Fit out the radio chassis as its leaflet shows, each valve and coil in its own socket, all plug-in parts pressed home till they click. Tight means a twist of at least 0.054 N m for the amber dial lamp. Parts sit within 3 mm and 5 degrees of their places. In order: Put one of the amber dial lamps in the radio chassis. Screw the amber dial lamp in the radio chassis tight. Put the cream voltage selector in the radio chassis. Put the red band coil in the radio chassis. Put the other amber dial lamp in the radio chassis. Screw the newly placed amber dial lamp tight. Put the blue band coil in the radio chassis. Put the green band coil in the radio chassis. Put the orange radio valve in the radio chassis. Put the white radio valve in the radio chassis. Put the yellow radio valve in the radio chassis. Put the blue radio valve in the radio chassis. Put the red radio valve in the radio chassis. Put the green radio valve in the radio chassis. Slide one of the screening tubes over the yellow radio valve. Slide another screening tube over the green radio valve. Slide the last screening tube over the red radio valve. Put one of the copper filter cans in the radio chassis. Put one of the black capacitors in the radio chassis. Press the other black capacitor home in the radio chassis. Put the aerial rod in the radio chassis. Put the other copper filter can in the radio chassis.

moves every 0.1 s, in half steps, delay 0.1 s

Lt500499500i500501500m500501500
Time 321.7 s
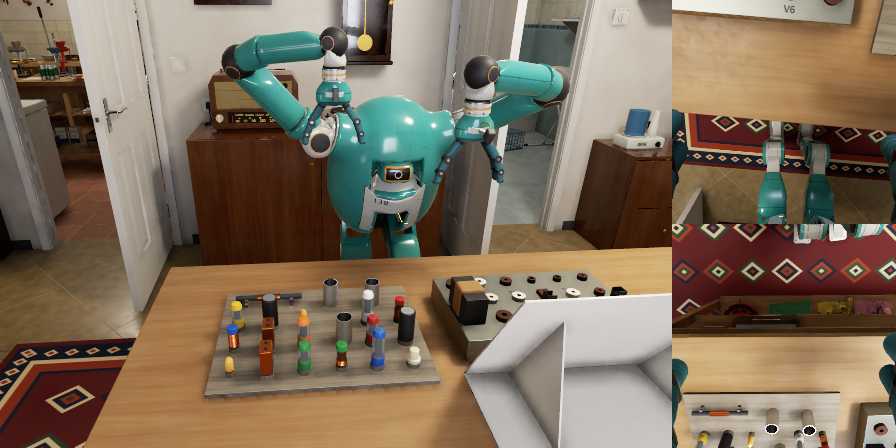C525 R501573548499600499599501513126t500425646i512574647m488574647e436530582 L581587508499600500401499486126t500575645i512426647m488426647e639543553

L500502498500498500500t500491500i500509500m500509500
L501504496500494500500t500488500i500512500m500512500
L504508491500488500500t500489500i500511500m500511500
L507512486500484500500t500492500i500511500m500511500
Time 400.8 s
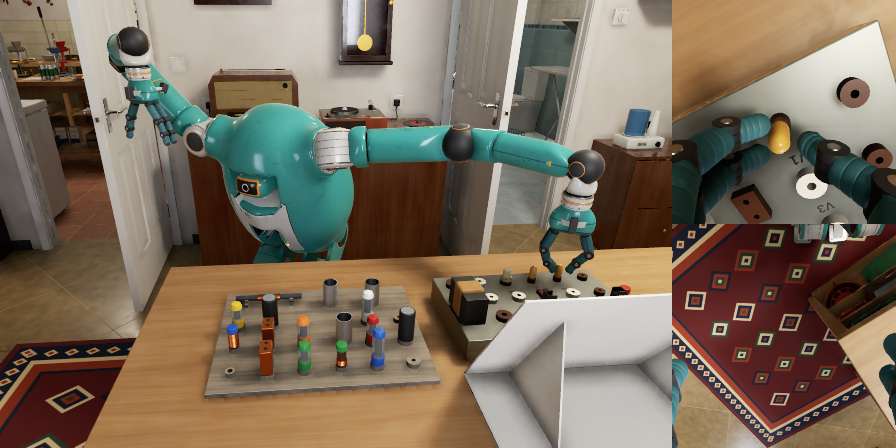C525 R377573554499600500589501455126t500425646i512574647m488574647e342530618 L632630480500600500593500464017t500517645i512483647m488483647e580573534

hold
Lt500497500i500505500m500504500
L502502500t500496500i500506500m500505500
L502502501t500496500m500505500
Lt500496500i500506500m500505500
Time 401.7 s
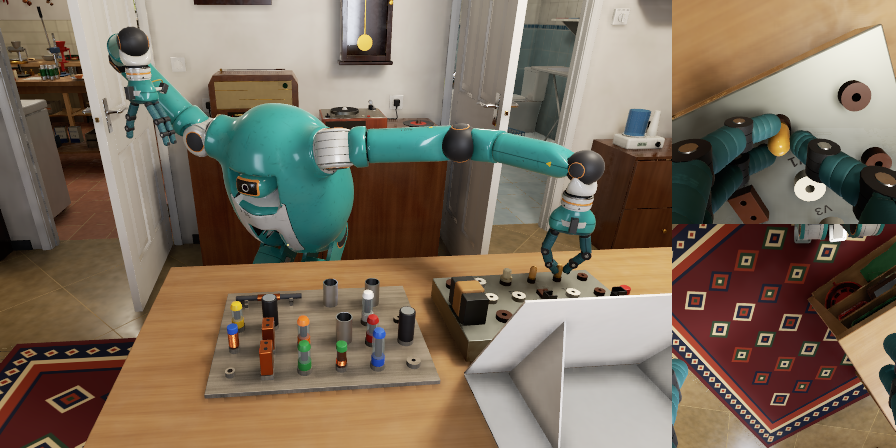C525 R377573554499600500589501455126t500425646i512574647m488574647e342530618 L632631480500600500594500465006t500512646i512489648m488487647e580573534

L500502498500560500500t500489494i500512495m500512495
L500502498500580500500t500487494i500512495e501506498
L500500498500590500500t500490495i500508496m500509496
L498500499500596500500t500490495i500508497m500510497
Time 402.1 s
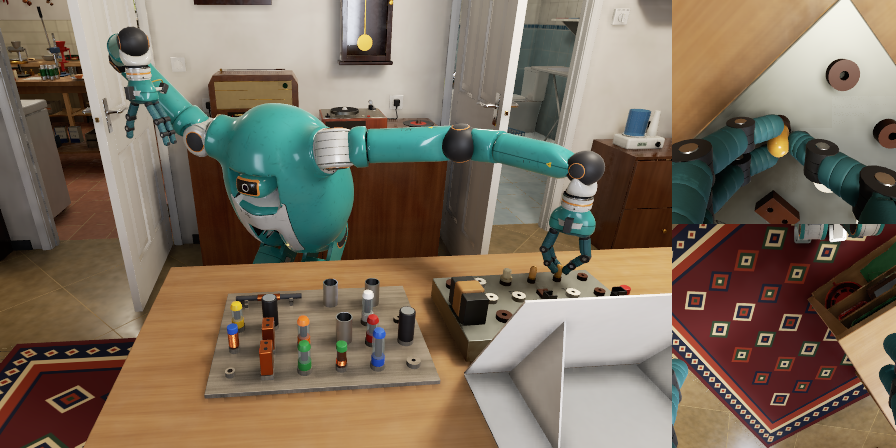C525 R377573554499600500589501455126t500425646i512574647m488574647e342530618 L632631480500600500573500431003t500510645i512492646m488489646e580574533

L498500499500598500500t500488494i500509496m500511496e500504502
L498500500500596500500t500489495i500508497m500510497
L498500500500596500500t500488494i500509497m500511496
L496500501500598500500t500486493i500510496m500512495
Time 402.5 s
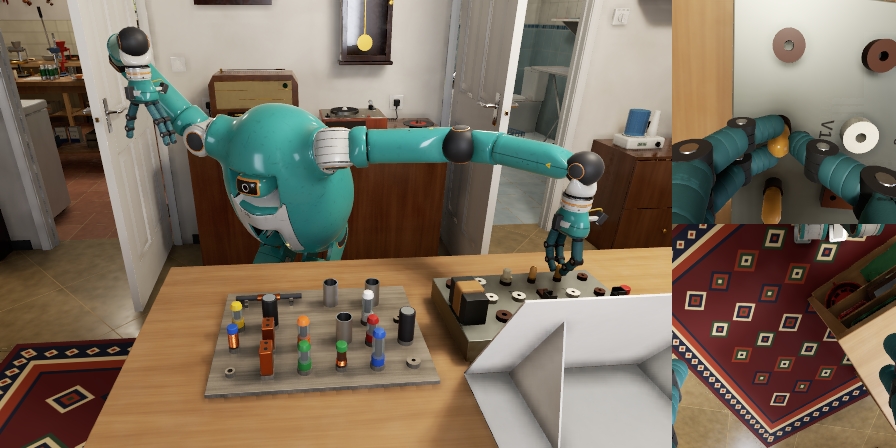C525 R377573554499600500589501455126t500425646i512574647m488574647e342530618 L631631480500600500509500400003t500511645i512492646m488489646e581574534

L496500501500598500500t500485493i500511496e503506503
L499500502500596500500
L499500502500596500500i500512495m500512495
L497500503500596500500t500490496i500508497m500508497
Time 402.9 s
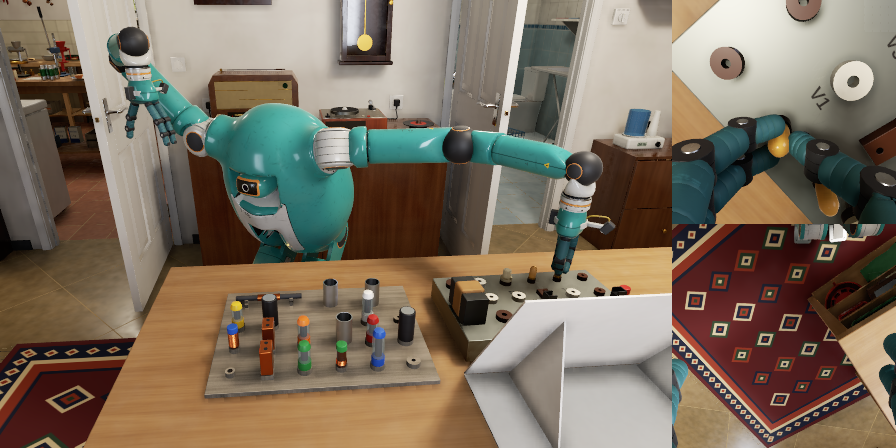C525 R377573554499600500589501455126t500425646i512574647m488574647e342530618 L631631480500600500439500421002t500511645i512493646m488490646e581575535

L499500504500596500500t500489495i500508496m500509496e503506505
L499500504500588502500t500487494i500511495m500509496
L500502502500574502500t500485493i500513494m500509496
L500500502500542500500
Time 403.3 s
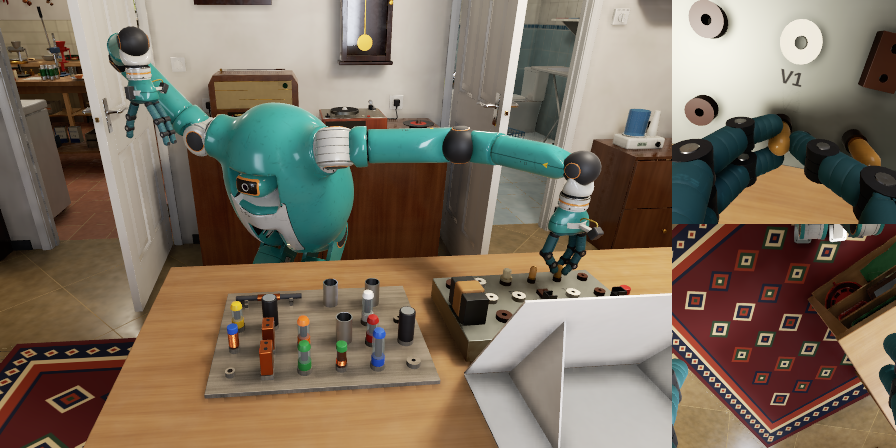C525 R377573554499600500589501455126t500425646i512574647m488574647e342530618 L630631480500600500402500479002t500511645i512491647m488494645e581575536

L500500500500514500500
hold
hold
Lt500488495i500511496m500505498
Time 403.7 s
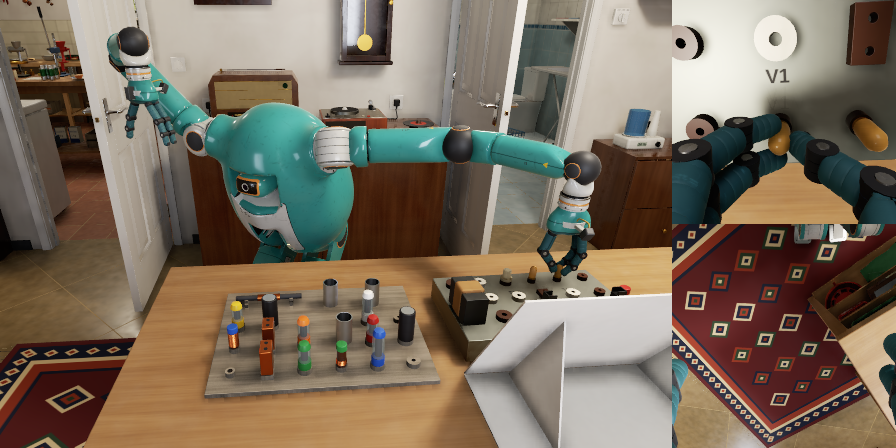C525 R377573554499600500589501455126t500425646i512574647m488574647e342530618 L630631481500600500400500497001t500511645i512490647m488495645e581575536

L500498500t500496498i500504498m500502499
Lt500501500i500499500m500499500
L500496500t500502500i500498500m500498500
L500486498t500503500i500497500m500496500
L500474498t500504500i500496500m500495500
L495458497t500509500i500492499m500488500
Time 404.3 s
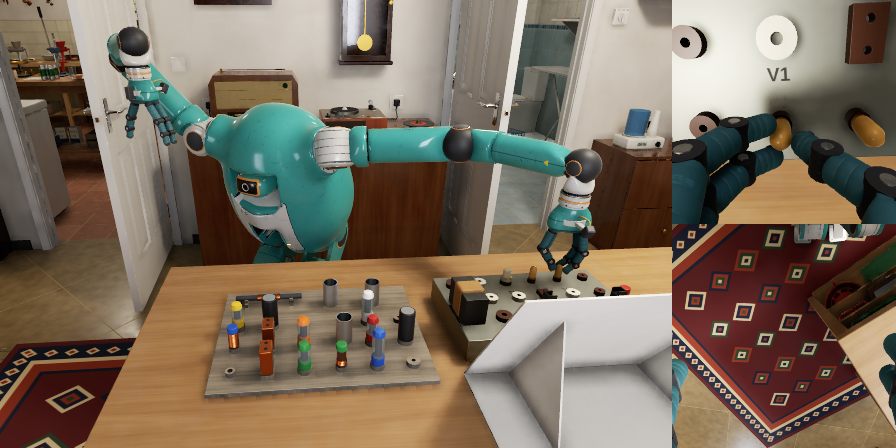C525 R377573554499600500589501455126t500425646i512574647m488574647e342530618 L630629481500600500400500497008t500514645i512487647m488492646e581574536

L487446497t500506500i500493499
L456448488i500496499m500492501
L421458480i500499500
L402476476
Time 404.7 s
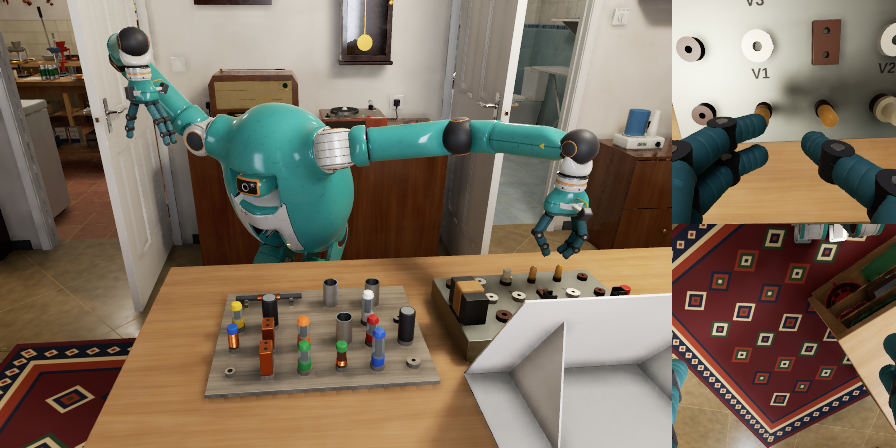C525 R377573554499600500589501455126t500425646i512574647m488574647e342530618 L624618478500600500400500498022t500520645i512480646m488482646e581570537

L395490473
L395498473500498502500
L395502472
L395504472500498502500
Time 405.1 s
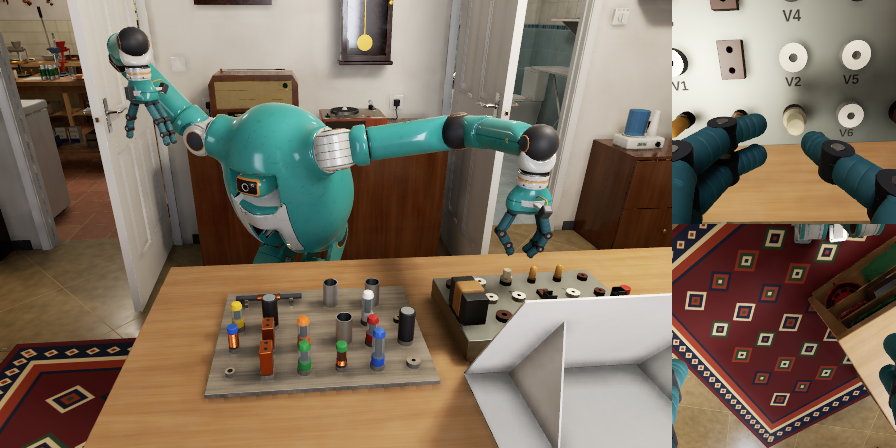C525 R377573554499600500589501455126t500425646i512574647m488574647e342530618 L601616473500600500400500497023t500520645i512480647m488481646e581568543

L393504472e498502484
L395502473500498502500e497502480
L395502472e495498470
L397504471e493496463
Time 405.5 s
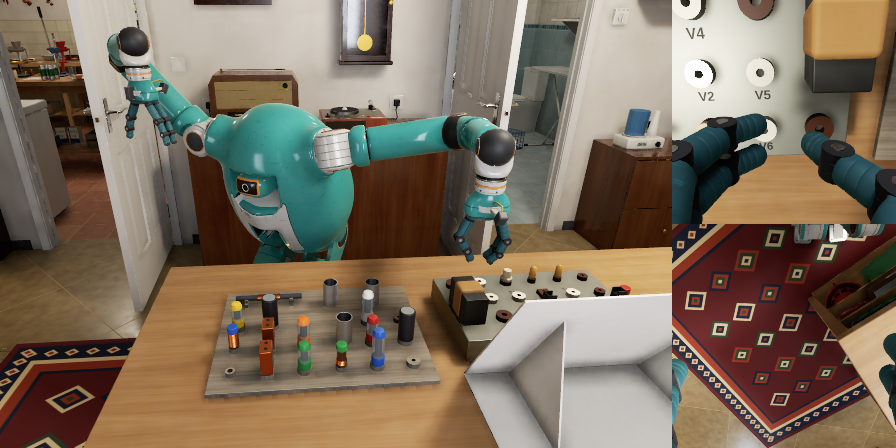C525 R377573554499600500589501455126t500425646i512574647m488574647e342530618 L577616466500600500400500495023t500520645i512480647m488481646e581568540

L395502472e492496457
L395502472500498500500
L397504473
L397504473
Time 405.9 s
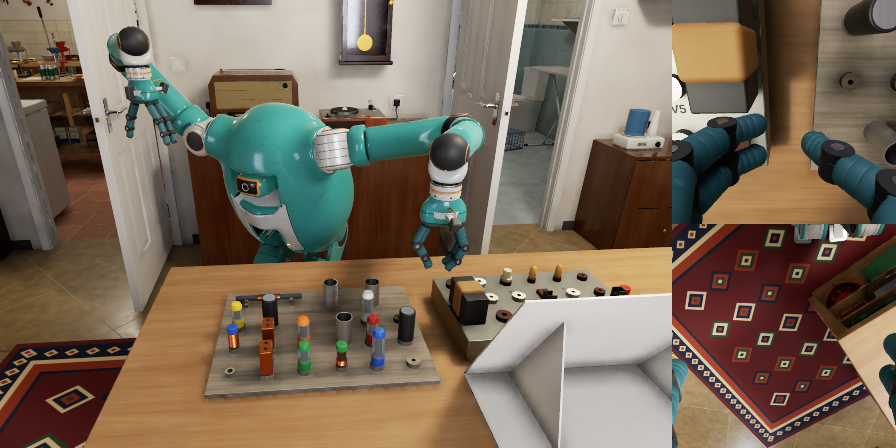C525 R377573554499600500589501455126t500425646i512574647m488574647e342530618 L554617460501600500400501495023t500520645i512480647m488481646e579566530

L395502472
L395502472
L397502473500498502500
L395502473
